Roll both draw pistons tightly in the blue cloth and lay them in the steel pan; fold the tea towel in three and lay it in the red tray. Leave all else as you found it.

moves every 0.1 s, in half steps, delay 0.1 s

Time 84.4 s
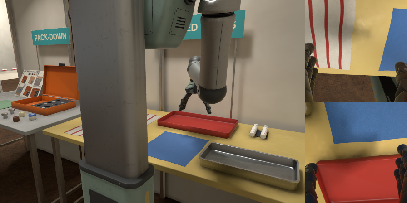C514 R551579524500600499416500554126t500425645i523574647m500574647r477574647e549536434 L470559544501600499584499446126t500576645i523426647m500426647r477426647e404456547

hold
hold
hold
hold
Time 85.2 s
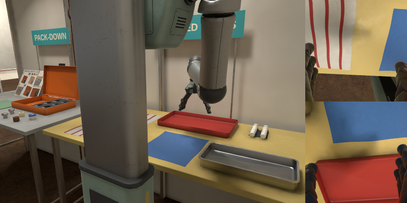C514 R551579524500600500416500554126t500425645i523574647m500574647r477574647e549536435 L470559543500600499584499446126t500576645i523426647m500426647r477426647e405456547

R541498498501500498500t500504500i500496500m500496500r500496500 L505504494500482500500t500496500i500504500m500504500r500504500
R562498500t500507500i500493500m500493500r500493500 L510508495500470500500t500492500i500508500m500508500r500508500
R581498500504500498500t500510500i500490500m500490500r500490500 L511510493502462501500t500490500i500509500m500509500r500509500
R588498501t500510500i500490500m500490500r500490500 L512512492502460501500t500490500i500510500m500510500r500510500
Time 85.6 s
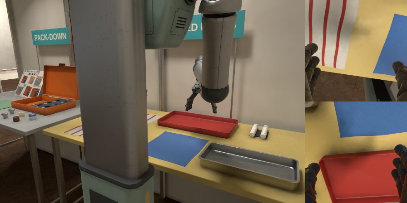C514 R562579524500600500416500554120t500430645i523568647m500568647r477568647e551536435 L472560542500600499592499461119t500570645i523433647m500433647r477433647e406457547

R589498500504498498500t500509500i500490500m500490500r500490500 L513512490500458500500t500491500i500510500m500510500r500510500
R588498498t500507499i500490499m500490499r500490499 L512512489501458498500t500493500i500511500m500511500r500511500
R588498498503500497500t500506499i500489499m500489499r500489499 L511512491501458498500t500494500i500511500m500511500r500511500
R587498500503500497500t500506500i500489500m500489500r500489500 L511510491500460500500t500494500i500511500m500511500r500511500
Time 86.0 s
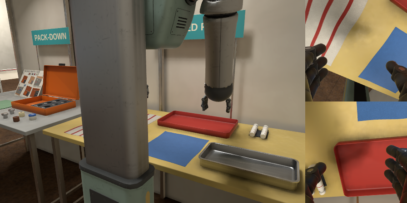C514 R581579525501600503415499553097t500440645i523555647m500555647r477555647e555535437 L474563541500600500600500491096t500560646i523446647m500446647r477446647e409460549

R589498500504500495500t500507499i500489500m500489500r500489500 L512512489502460501500t500493500i500511500m500511500r500511500
R589498500t500508499i500489500m500489500r500489500 L513512490502458501500t500492499i500511500m500511500r500511500e523506509
R589498500504500498500t500509500i500489500m500489500r500489500 L512512492500458500500t500491499i500511500m500511500r500511500e518504507
R589498500504500498500t500510500i500489500m500489500r500489500 L512512492500460500500t500490500i500511500m500511500r500511500
